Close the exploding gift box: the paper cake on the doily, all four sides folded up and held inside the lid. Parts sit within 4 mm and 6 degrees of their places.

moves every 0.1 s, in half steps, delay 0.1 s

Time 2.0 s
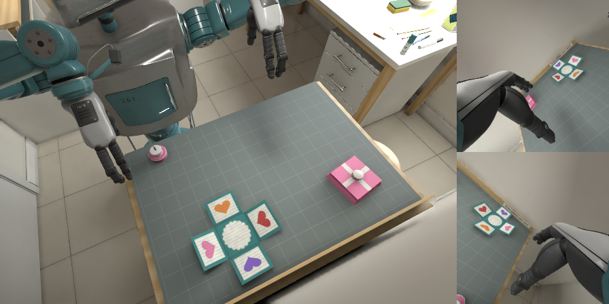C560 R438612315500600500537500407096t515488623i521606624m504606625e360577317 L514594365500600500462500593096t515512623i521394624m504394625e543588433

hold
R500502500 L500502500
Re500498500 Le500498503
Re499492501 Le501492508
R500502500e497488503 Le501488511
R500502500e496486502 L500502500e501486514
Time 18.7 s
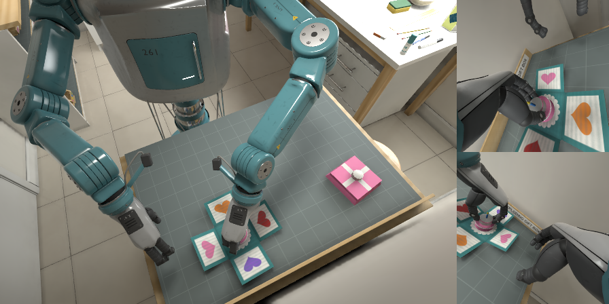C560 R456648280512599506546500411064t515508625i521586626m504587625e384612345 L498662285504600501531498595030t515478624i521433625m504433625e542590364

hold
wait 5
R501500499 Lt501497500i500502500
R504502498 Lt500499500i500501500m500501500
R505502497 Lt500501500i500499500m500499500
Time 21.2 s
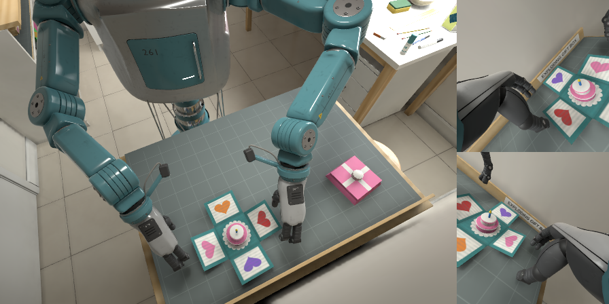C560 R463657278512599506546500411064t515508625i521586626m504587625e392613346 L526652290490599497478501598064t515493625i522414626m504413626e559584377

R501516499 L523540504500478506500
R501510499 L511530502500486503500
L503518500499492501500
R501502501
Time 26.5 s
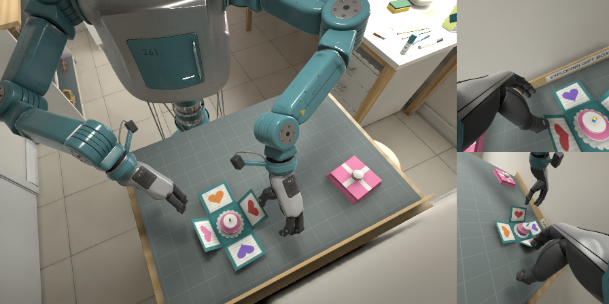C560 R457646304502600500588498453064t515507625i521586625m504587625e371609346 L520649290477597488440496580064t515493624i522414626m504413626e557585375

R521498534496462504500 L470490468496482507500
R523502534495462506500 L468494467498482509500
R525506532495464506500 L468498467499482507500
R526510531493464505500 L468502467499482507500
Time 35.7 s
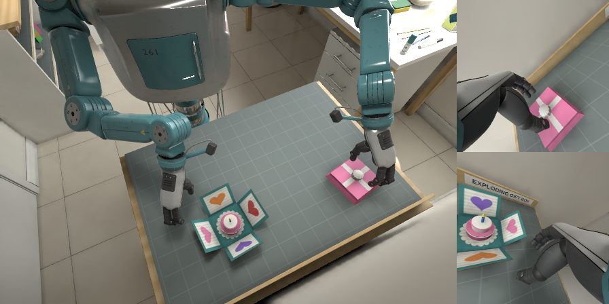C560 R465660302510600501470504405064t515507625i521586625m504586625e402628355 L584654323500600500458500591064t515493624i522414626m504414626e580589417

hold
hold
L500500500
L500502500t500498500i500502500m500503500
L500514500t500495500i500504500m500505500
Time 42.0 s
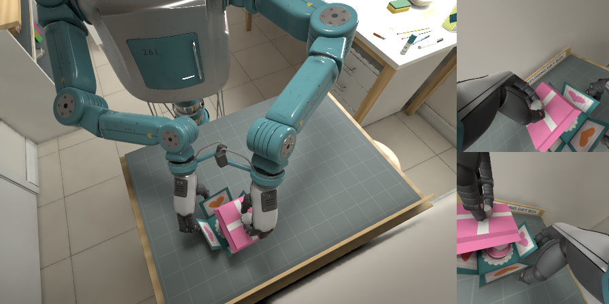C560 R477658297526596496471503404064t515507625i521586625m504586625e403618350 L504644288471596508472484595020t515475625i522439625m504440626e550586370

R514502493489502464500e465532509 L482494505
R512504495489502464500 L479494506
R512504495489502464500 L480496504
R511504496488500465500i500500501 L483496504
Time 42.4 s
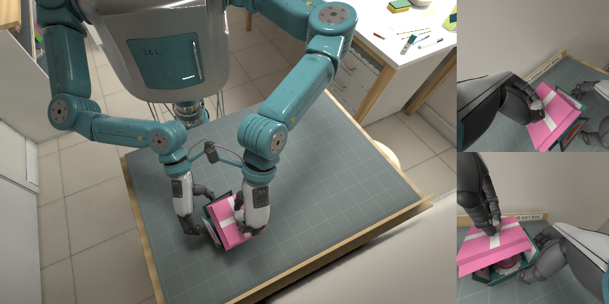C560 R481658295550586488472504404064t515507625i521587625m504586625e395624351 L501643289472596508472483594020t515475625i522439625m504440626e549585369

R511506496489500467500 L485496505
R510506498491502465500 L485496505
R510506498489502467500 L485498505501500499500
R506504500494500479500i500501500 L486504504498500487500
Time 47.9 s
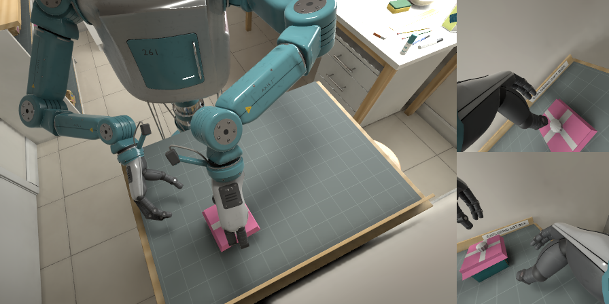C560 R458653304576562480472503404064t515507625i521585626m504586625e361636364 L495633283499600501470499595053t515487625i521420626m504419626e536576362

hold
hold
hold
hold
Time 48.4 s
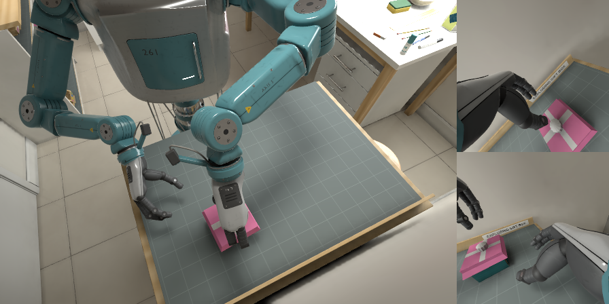C560 R458653304576562480472503404064t515507625i521585626m504586625e361636364 L495633283500600500470499595053t515487625i521420626m504419626e536576362

done
